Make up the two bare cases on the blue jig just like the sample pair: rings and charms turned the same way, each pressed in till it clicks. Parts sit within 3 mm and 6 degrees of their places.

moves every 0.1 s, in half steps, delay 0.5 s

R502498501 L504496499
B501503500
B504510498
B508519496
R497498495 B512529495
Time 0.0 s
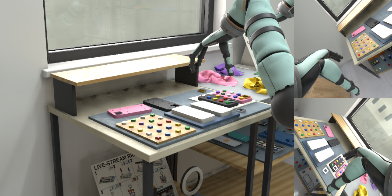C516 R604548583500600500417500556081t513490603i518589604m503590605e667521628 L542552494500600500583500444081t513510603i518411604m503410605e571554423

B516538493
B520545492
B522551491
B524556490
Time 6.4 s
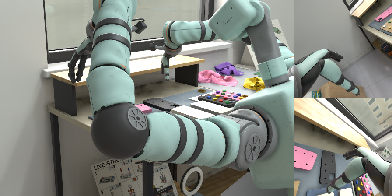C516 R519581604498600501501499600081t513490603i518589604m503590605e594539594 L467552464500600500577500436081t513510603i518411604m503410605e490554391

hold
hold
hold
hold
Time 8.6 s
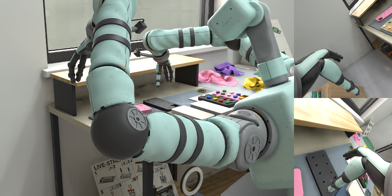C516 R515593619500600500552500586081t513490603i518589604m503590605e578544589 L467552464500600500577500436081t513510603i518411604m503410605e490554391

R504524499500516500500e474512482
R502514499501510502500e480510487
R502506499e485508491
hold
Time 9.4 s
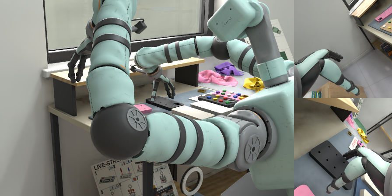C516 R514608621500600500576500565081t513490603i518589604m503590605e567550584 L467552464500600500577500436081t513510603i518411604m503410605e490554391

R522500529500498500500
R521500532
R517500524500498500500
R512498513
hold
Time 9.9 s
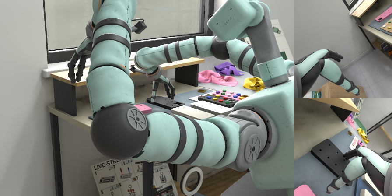C516 R515609622500600500576500565081t513490603i518589604m503590605e568550584 L467552464500600500577500436081t513510603i518411604m503410605e490554391

hold
hold
R502504499
R501512498
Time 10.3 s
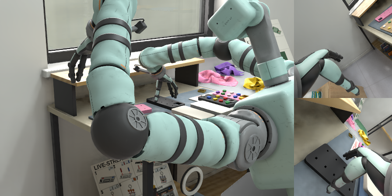C516 R518609628500600500575500566081t513490603i518589604m503590605e571551587 L467552464500600500577500436081t513510603i518411604m503410605e490554391

R503516497
R504516499
R504512499
R504506499
hold
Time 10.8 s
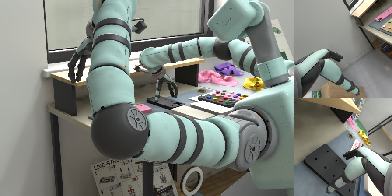C516 R518610628500600500575500566081t513490603i518589604m503590605e570552587 L467552464500600500577500436081t513510603i518411604m503410605e490554391

R502502499
hold
hold
Rt500502501i500498501m500496501
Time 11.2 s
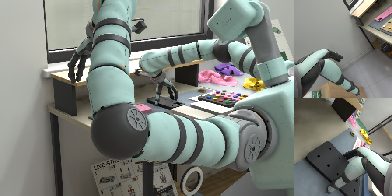C516 R518614628500600500575500566081t513490603i518589604m504590605e570553587 L467552464500600500577500436081t513510603i518411604m503410605e490554391

Rt500505501i500495501m500494500
R504500499
Rt500506501i500494501
Rt500507501i500494500m500493501
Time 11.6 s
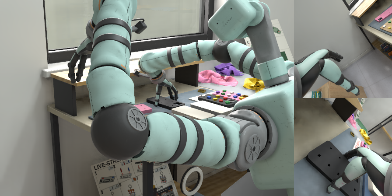C516 R518614628501600501575499566081t513490604i518588605m503590605e570554587 L467552464500600500577500436081t513510603i518411604m503410605e490554391

Rt500503500i500496500m500493501
Rt500501500i500501500m500493501
Rm500493501
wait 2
Ri500499500
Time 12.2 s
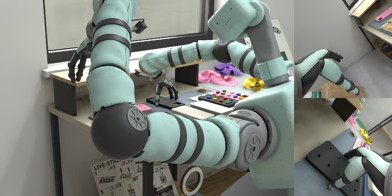C516 R518614628501600500575499566078t513494604i518583605m503588604e570554587 L467552464500600500577500436081t513510603i518411604m503410605e490554391

Rt500508502i500495501m500497501
Rt500515502i500491502m500494501
Rt500520502i500488502m500492501
Rm500491501
Ri499487502
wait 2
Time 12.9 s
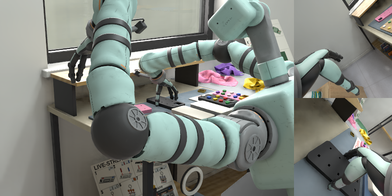C516 R518614628501600500575499566077t513495604i518584605m503587605e570554587 L467552464500600500577500436081t513510603i518411604m503410605e490554391

R502498499
R502484499
R504468499
R505462497500490500500
R507466496500476500500t502517501m500495500
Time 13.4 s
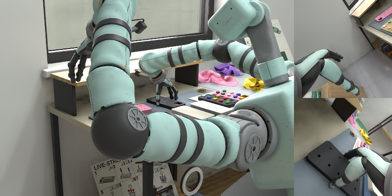C516 R518614628501600500575499566074t512498605i518584605m503585605e570554587 L467552464500600500577500436081t513510603i518411604m503410605e490554391

R509472495498468501500
R513478494498466501500
R516484491500464500500
R518486489500462500500
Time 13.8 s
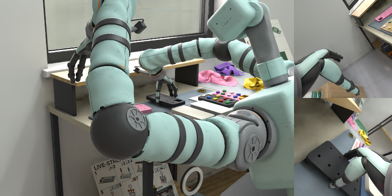C516 R518608627501600500571499571074t512497605i518583606m503584605e571550587 L467552464500600500577500436081t513510603i518411604m503410605e490554391

R519490487498464501500
R521492486498464501500
R521494486500464500500
R521496486500464500500
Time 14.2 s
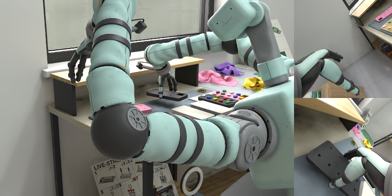C516 R521604626501600500549499587073t513497605i518583606m503583605e581545591 L467552464500600500577500436081t513510603i518411604m503410605e490554391

R521496486498464501500
R522496488498464501500
R522498488498464501500
R521498486498464501500
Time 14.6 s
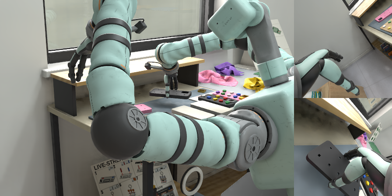C516 R524603623500600500526499597073t513497605i518583606m503583605e592543596 L467552464500600500577500436081t513510603i518411604m503410605e490554391

R521496486500464500500
R521498486500462500500
R521498486498462501500t499517501
R521498486498464501500
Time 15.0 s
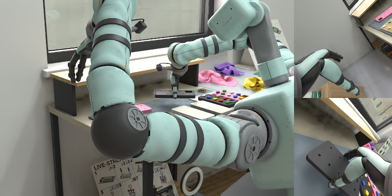C516 R529603620500600500497500600073t513497605i518583606m503583605e604545599 L467552464500600500577500436081t513510603i518411604m503410605e490554391

R519498487498464501500
R519496487500464500500
R521496486500464500500
R521496486498464501500
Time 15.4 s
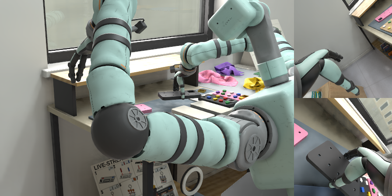C516 R533603617500600500468500595073t513497605i518583606m503583605e615547601 L467552464500600500577500436081t513510603i518411604m503410605e490554391

R521498486498464501500
R519498487500464500500
R521498486500462500500
R521496486498462501500
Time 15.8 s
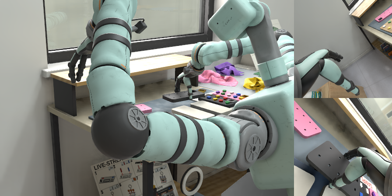C516 R537603614500600500443500582073t512497605i518583606m503584605e625549602 L467552464500600500577500436081t513510603i518411604m503410605e490554391

R521496486498464501500
R519496485500464500500t502517501
R519496487500464500500
R519498487498462501500
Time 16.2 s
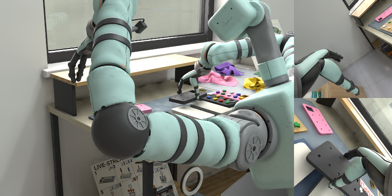C516 R542603611500600500419500559073t512497605i518583606m503584605e634551600 L467552464500600500577500436081t513510603i518411604m503410605e490554391

R519498487498462501500
R521496486500464500500
R521496484500464500500
R519496487499462498500
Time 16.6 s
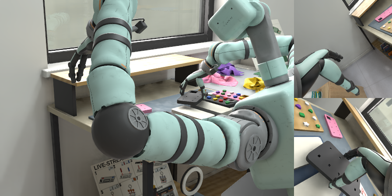C516 R545603608500600500407500538073t513497605i518583606m503584605e641552598 L467552464500600500577500436081t513510603i518411604m503410605e490554391

R519498487499462498500
R521498486500464500500
R521496486500464500500
R519496485500462500500
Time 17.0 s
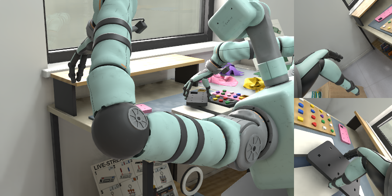C516 R550603605500600500400500506073t513497605i518583606m503584605e646552597 L467552464500600500577500436081t513510603i518411604m503410605e490554391

R519498485500462500500
R519498487498464501500t499517501i499487502m501496501
R519500487498464499500
R519502487499464498500
